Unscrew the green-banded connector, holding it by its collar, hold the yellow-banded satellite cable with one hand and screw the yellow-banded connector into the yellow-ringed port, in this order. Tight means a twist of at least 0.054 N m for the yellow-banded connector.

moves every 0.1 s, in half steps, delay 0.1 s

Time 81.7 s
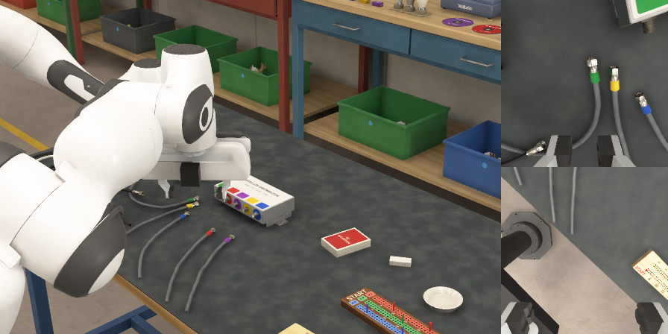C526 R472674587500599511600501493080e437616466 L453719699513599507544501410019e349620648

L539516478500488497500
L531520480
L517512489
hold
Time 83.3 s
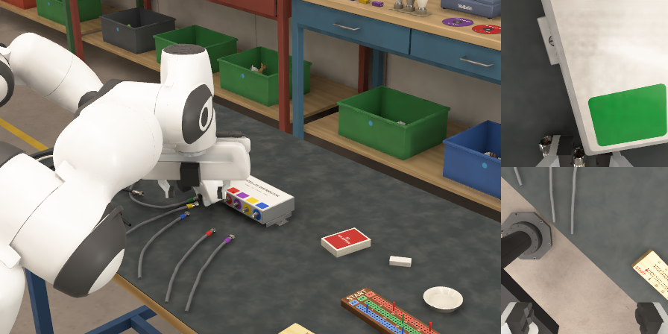C526 R472674587500599511600501493080e437616466 L467737697514599508548500412016e362635652

L497506503
L490502504
L484500501
L483500496
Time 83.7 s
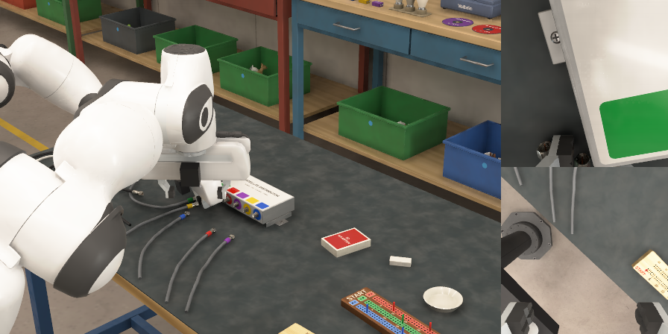C526 R472674587500599511600501493080e437616466 L465737698514599508548500412016e362635652

L485500492
L485502492
L488500492
L490500495499500501491
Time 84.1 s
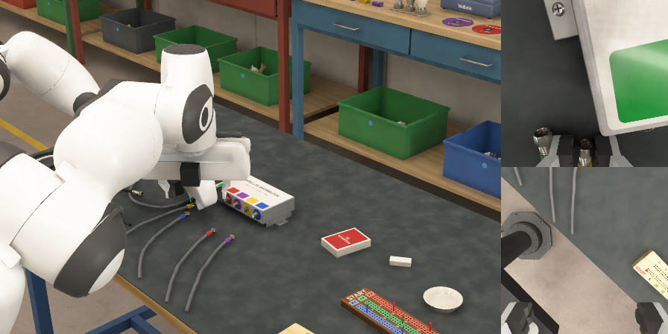C526 R472674587500599511600501493080e437616466 L462737696514599508548500412016e360632651

hold
hold
L499500499
hold
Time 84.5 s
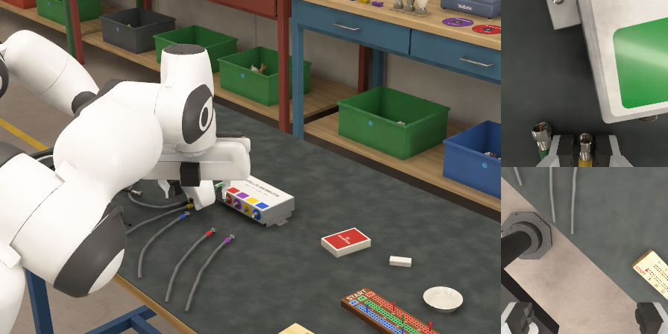C526 R472674587500599511600501493080e437616466 L461737696514599507548500412012e360632651

hold
hold
hold
hold
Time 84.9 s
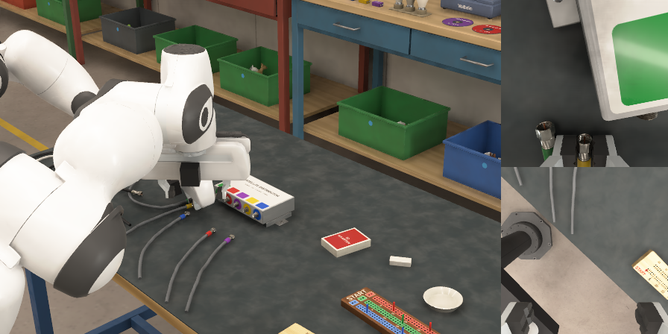C526 R472674587500599511600501493080e437616466 L461737696514599507548500412012e359632651

hold
hold
hold
hold
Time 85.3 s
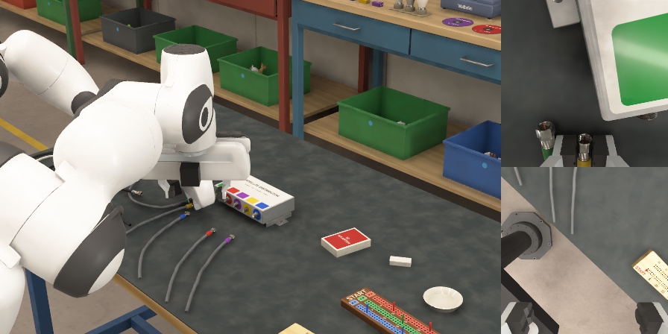C526 R472674587500599511600501493080e437616466 L461737696514599507548500412012e359632651

hold
hold
hold
hold
L500486500
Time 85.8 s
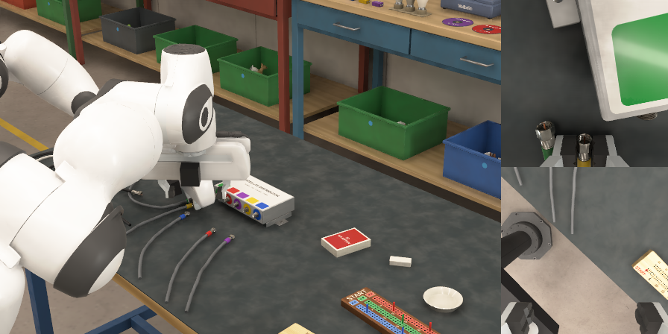C526 R472674587500599511600501493080e437616466 L461737696514599507548500412012e359632651

L500472500500500503500
L500456500497500506500
L500450500495500507500
L499442501495500507500
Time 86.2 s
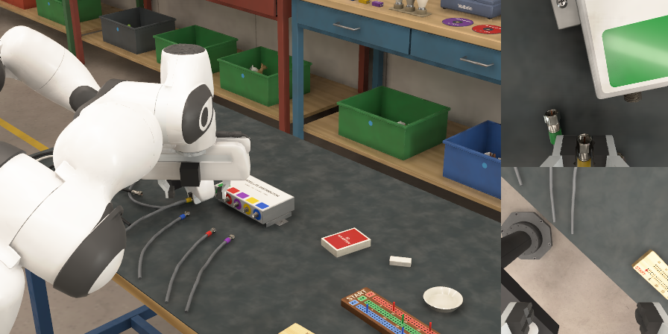C526 R472674587500599511600501493080e437616466 L461729696511599506548500412012e357629650

L501436499497500508500
L501436499497500508500
L500438497497500508500
R500500500 L505438493494500508500
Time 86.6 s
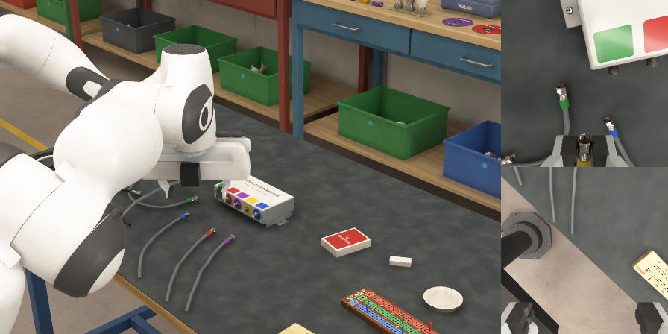C526 R472674587500599511600501493080e437616466 L461717696506600503548500412012e355626648

L512442484494500508500
L522452474497496506500
L530464465498490504500
L537478458500488503500
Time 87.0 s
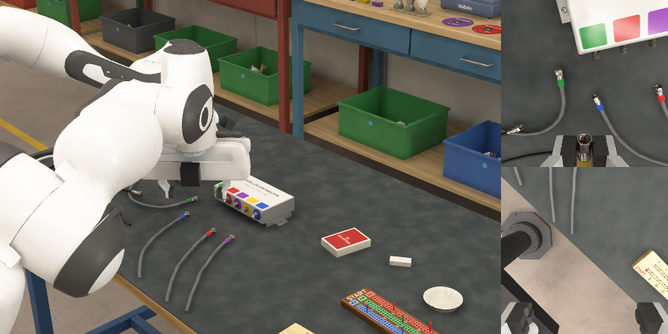C526 R472674587500599511600501493080e437616466 L465705691502600500550500413012e356626647

R501504501501502499496 L540490455501488499500
R499522511507512493500 L540498452501490499500
R498546521513524485489 L540500452501490499500
R498568534521536478500e467478517 L543506452500488497500
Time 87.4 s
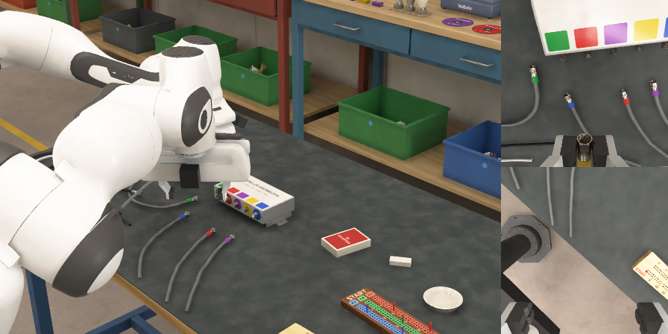C526 R472677588504599515599498487069e435615467 L473703681501600501558500418012e361630644

R497582541529542476492e459476535 L540508455500488497500
R497578541534538477500 L533516465503492497500
R497568535533534480500 L528522474504494496500
R496562534532532482492 L523526481503494494500
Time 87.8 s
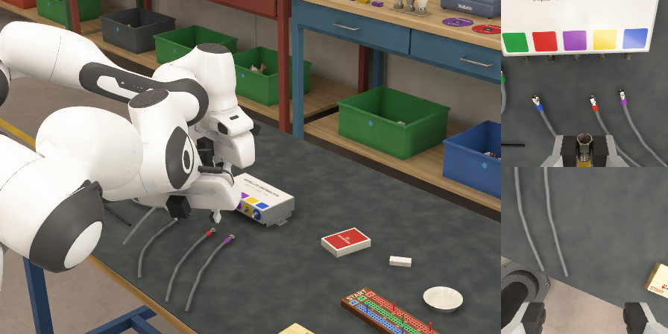C526 R472694597527592529589488456061e428611476 L481706672503600503564500423012e366634641

R491554535532528484500 L516528488503498494500
R491546535529524487500 L512530495503500494500
R490542534527520488500 L507532499504500496500
R484546542527518488492e535532533 L506538503504500496500
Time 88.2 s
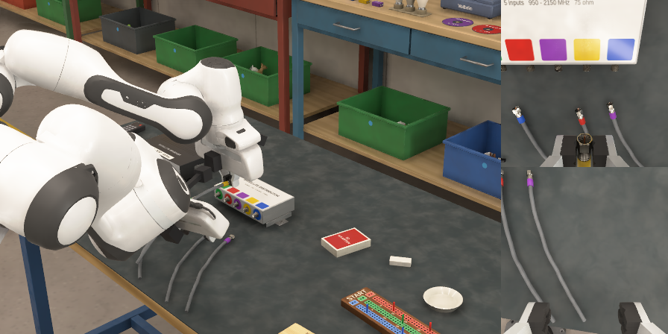C526 R471705604544580540576491436053e428614487 L485712670507600505565500424012e367637640

R476556560525514488500e569558531 L506542503505500493500
R467558579522510488494e585580536 L508540503505498493500
R462546580519508488500e573584539 L504536504504498496500
R463532572517506489497e561582534 L503524500503500497500
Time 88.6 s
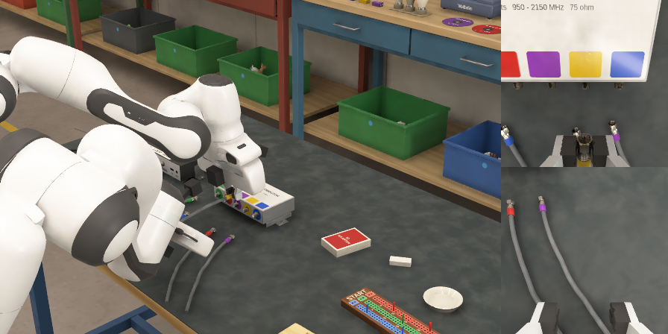C526 R465717618555568548568497427039e443629495 L486721671510599509566500425012e369639640

R469522555513504491500e551578524 L500510500
R480516537510502493500e540564515
R492506518e521536505
R498502504501500499500e507512499 L500500500
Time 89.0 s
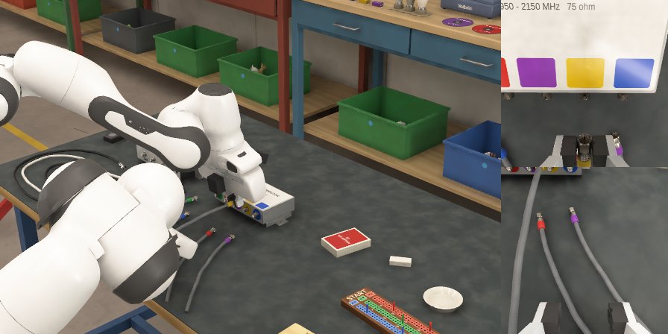C526 R459722629560561552566500424036e452642499 L486723671511599510566500425012e369639640

hold
hold
hold
R491502511501494499500e507512502
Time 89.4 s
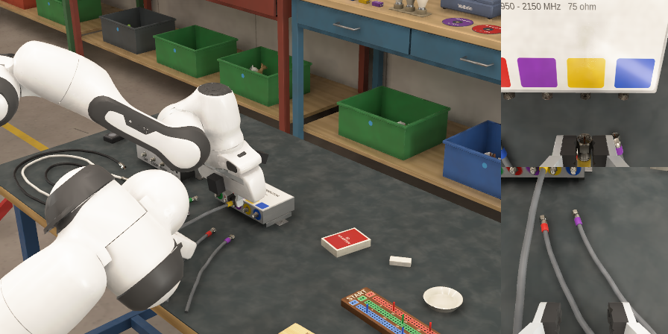C526 R459722629560561552566500424036e452643499 L486723671511599510566500425012e369639640

R482502522504488496497e514526503
R476506533506482495500e520540507
R473506538506480495500e524554508
R475512544509480495500e529574508
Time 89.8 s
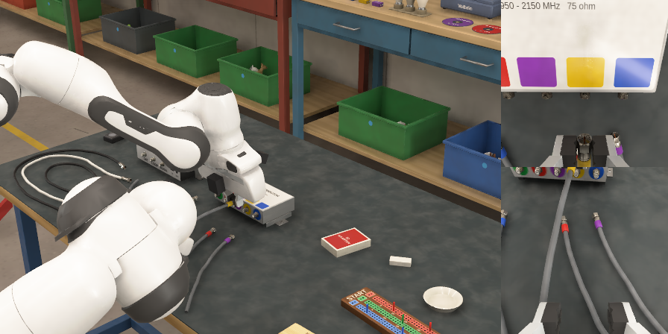C526 R454723636555557561574500433035e456651500 L486723671511599510566500425012e369639640

R484516545509482495496e529588508
R501520537504490496500e524588505
R510518529503496497500e517580504
R512516519e511564501
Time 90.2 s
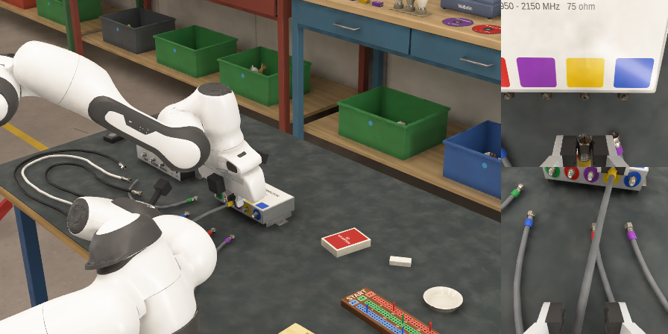C526 R453727644551554567580499440031e461669502 L486723671511599510566500425012e369639640

R511512512503500500476e506546500
R507506507e503524500
Re500508500
R500500500500500500497 L500500500
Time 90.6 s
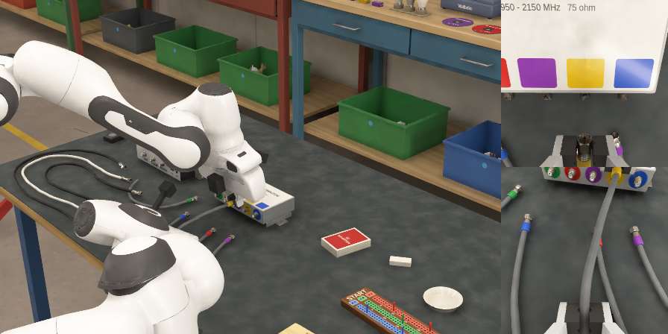C526 R455728646551553568580500440007e462675502 L486723671511599510566500425012e369639640

hold
hold
R504502499499498501500 L503506500496500496500
R510504496497496503500 L504514502491500490500
R514508495494492503500 L504522504485498487500
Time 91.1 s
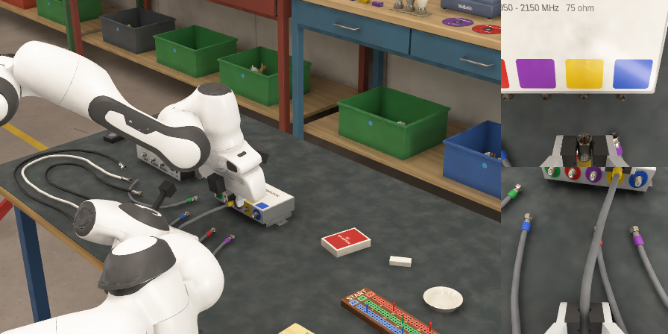C526 R455729646550554568580500441006e462675501 L487724671514599508566497425012e369639641

R516508494494490503500 L504524504482498484500
R517508495496492504500 L507524505481500482500
R517508495496492504500 L504522504482500484500
R513508496496494504500 L503520503484500488500
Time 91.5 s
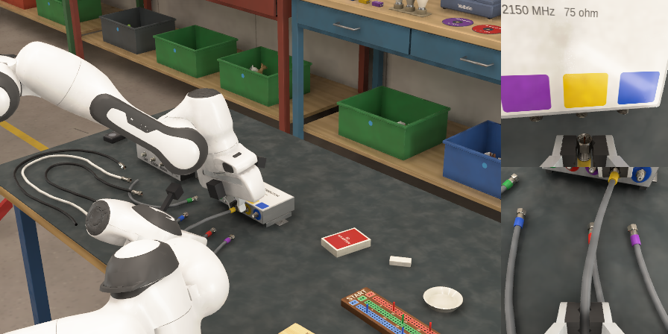C526 R458730644544558568584500446006e463676499 L488729672525597495565479427012e368640647

R510504496497496503500 L503516500489500491500
R506502500
R503500500500498500500 L500502500499500499500
hold
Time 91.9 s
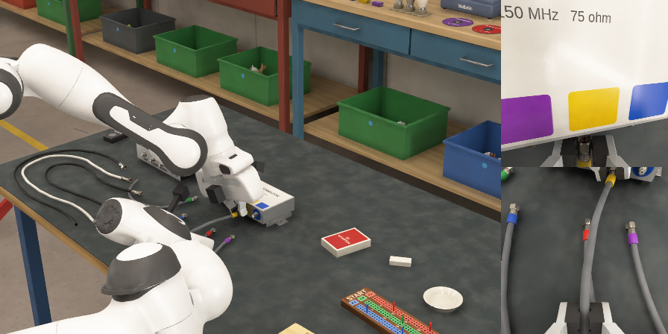C526 R460731644541560568586500448006e463676498 L489731672531595489563471428012e367641649

hold
hold
R503500503 L503500500501500499500
R507500505 L506500503
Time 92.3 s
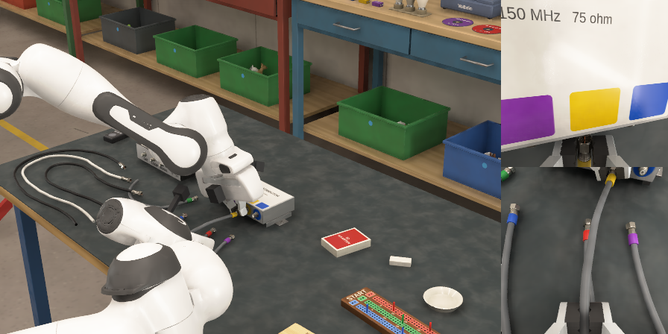C526 R460731644541560568586500448006e463676499 L489731673531594489563471428012e367641649

R507502505 L506500503501500499500
R505502506 L504500504
R503500506 L504502504
R504500504 L507502505
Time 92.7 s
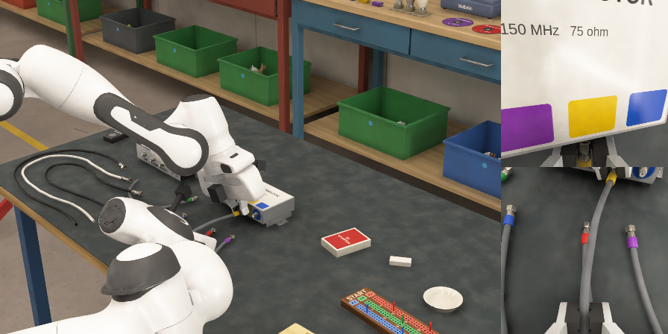C526 R461731645541561568586500449006e463677499 L490731674531594489563471428012e368642649

hold
hold
hold
L503502503510498508500
L503502503519500515500
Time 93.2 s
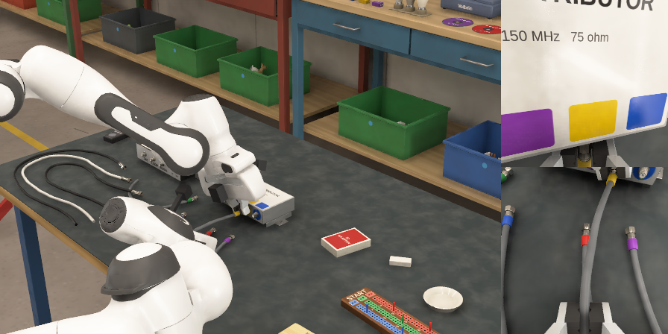C526 R461731645541560568586500449006e463677499 L490731674529595492564475428012e369643648

L503502503526500522500
R501500501 L503502503531500525500
L503502503534500528500
L501502504535500530500
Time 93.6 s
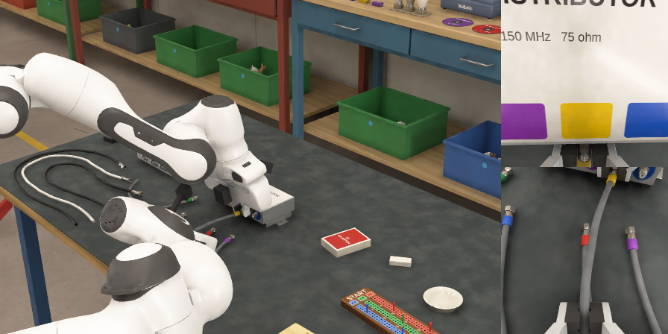C526 R461731645541560568586500449006e463677499 L490731674509599514567505426012e374647640

L501502504535502530500
R501500501 L501500504533502527500
L501500504529500523500
L500500503523500519500
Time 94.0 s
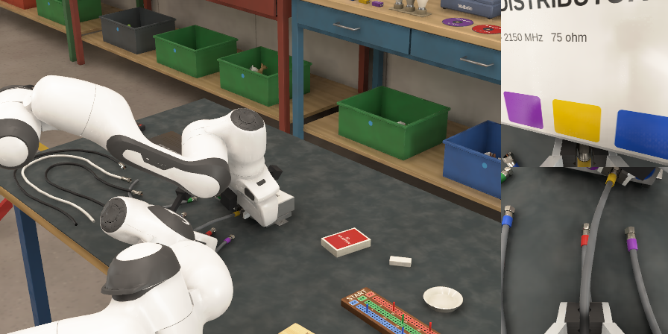C526 R461731645541560568586500449006e463677499 L490731674489592538562537431012e380660633

L499500501514500512500
L496500498
hold
hold
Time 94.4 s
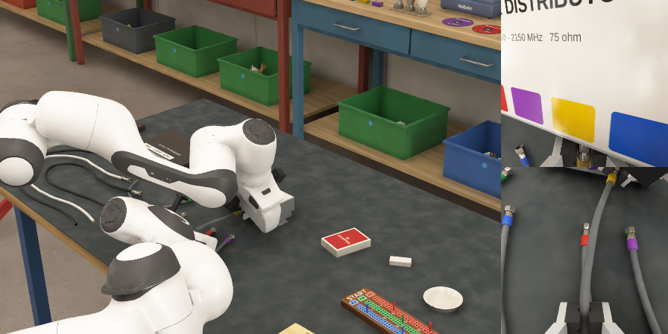C526 R461731645541560568586500449006e463677499 L490731674484589544560544433012e381664632

hold
L496500496500500500510
L496500496500500500509
hold
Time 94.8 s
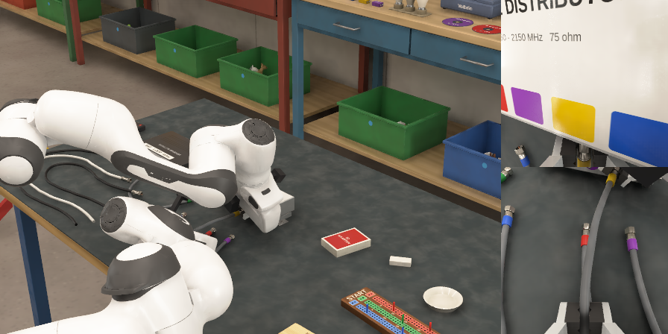C526 R461731645541560568586500449006e463677499 L490731674485589544560544433012e381663631

hold
L499500499
hold
hold
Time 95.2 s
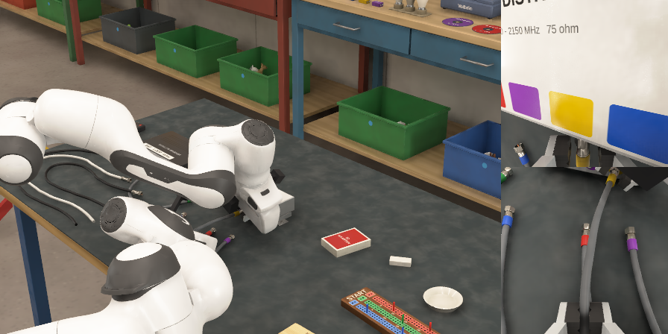C526 R461731645541560568586500449006e463677499 L489731674484589544560544433021e381663631

Le502504493
Le502506485
Le502506482
L500500500e502504482
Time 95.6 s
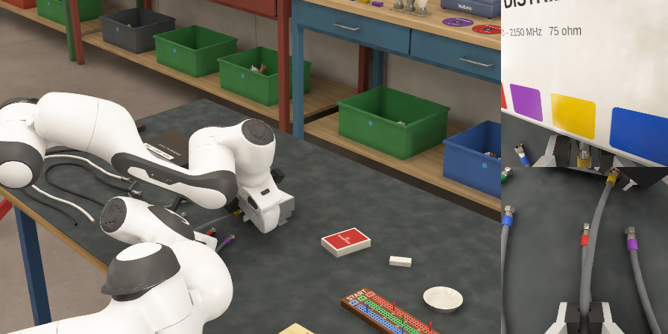C526 R461731645541560568586500449006e463677499 L489731674484589543560544433021e381664629

L504502502489502488500e492466488
L507502502474506469500e476420500
L503496503459504456500e467406511
L504496499447502448500e465418524
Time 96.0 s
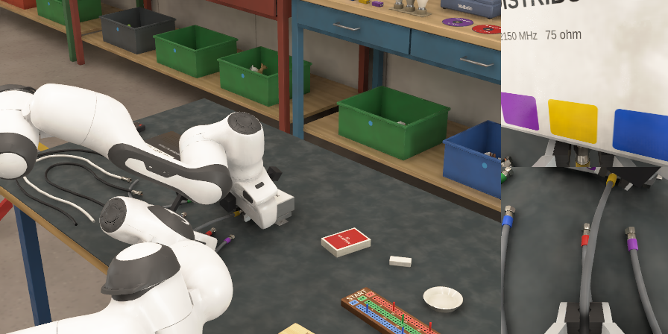C526 R461731645541560568586500449006e463677499 L490732674503596527564519426021e377651628

L501498499444500451500e466438542
L500498503450498457500
L501496499460498466500
L502496496474500475486
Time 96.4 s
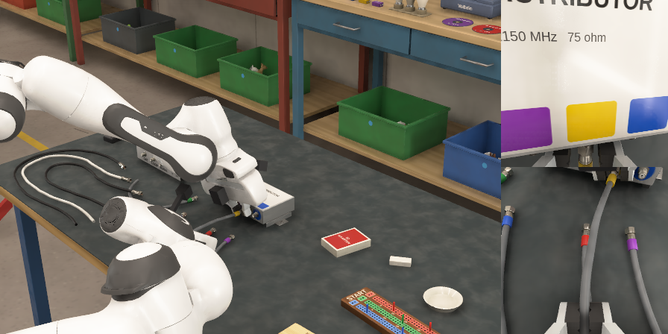C526 R461731645541560568586500449006e463677499 L490731674534594492563471428021e371642638

L501498499485500487500
hold
L500500500
L499500499500500500500
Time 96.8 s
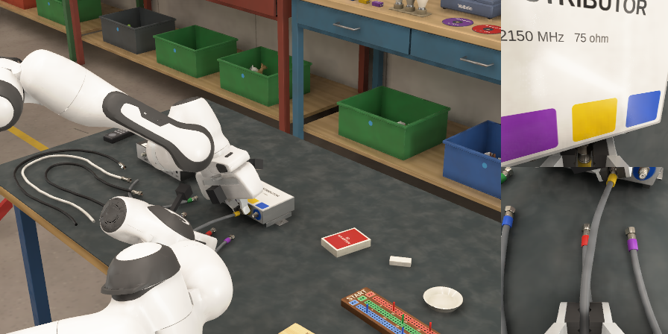C526 R461731645541560568586500449006e463677499 L491731674540591486561462430012e370641641

hold
hold
L499502499514500512500
L497502500533500530500
L499504499552502545500
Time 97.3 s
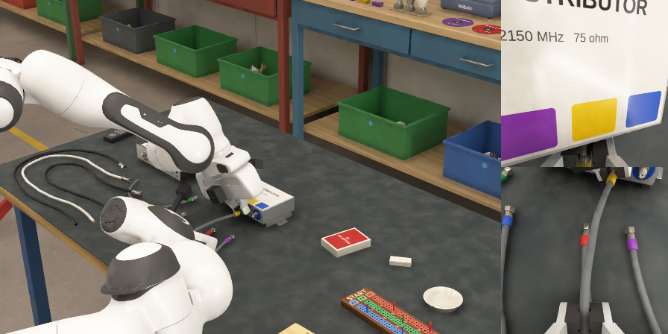C526 R462731645541560568586500449006e463677499 L490731674530595498564478427011e372642636

R501500501 L499504501563502554500
L499502501561502552500
L499500501552502545510
L499500501534502528500
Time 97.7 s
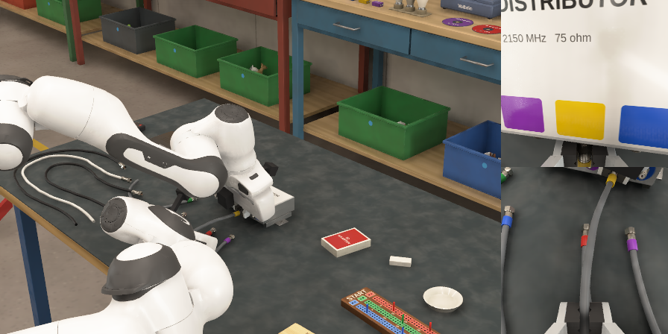C526 R461731645541561568586500449006e463677499 L490731675496593536563531428011e380658625

R501500501 L499500501514502512500
hold
L499502501500500500500
L500500500
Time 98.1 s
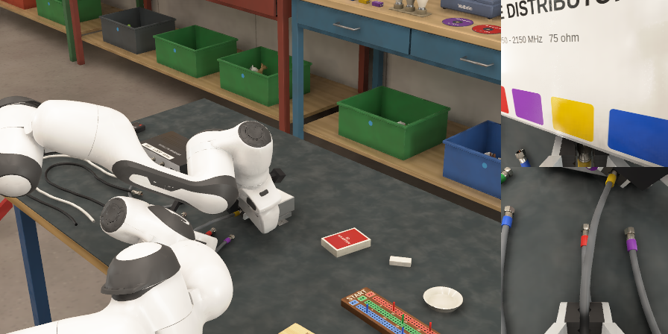C526 R462731645541560568586500448006e463677499 L490731675488588546559544432021e381662624

hold
L501502499488500490500
L501502499470500473500
L501502499454500461500
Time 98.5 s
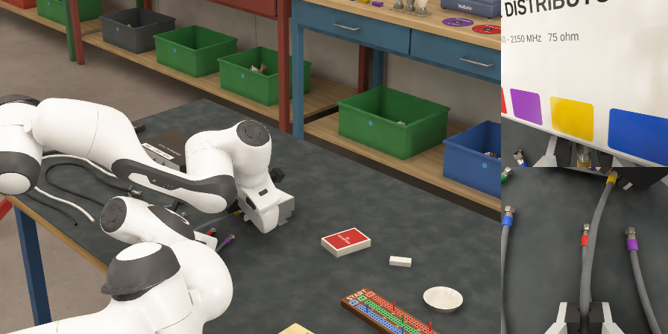C526 R461731645541560568586500449006e463677500 L490731674493591540561536429021e379656625

L501500499444500454500
L501498499444500451500
L501496499450500454500
L501496499460500466500
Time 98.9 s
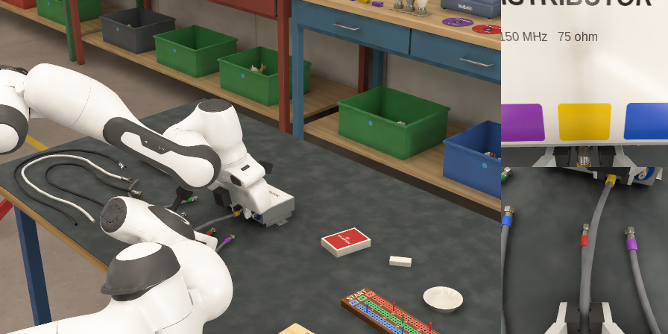C526 R462731645541560568586500449006e463677499 L490732674526597503565485425021e372642636

L501496501474500478486
L501498499485500487500
hold
hold
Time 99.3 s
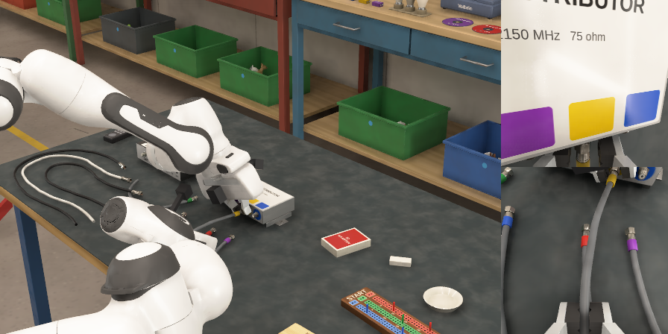C526 R461731645541560568586500449006e463677499 L490731674540591487561463430021e370641642

L500500500
hold
hold
L500500500514500512500
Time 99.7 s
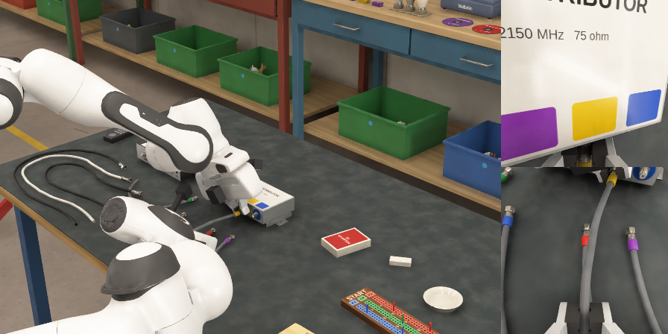C526 R461731645541560568586500449006e463677499 L490731674540591486561463430011e369641642

L499502501533500530500
L500502500550502543500
R501500501 L500502503561502552500
L500500503561502552500
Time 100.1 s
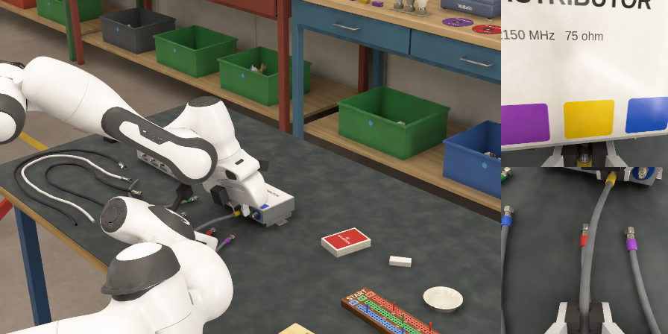C526 R461731645541560568586500449006e463677500 L490731674515598514566501425011e376648629

L500500503552502545510
L500500503534502528500
R501500501 L500500503514502512500
hold
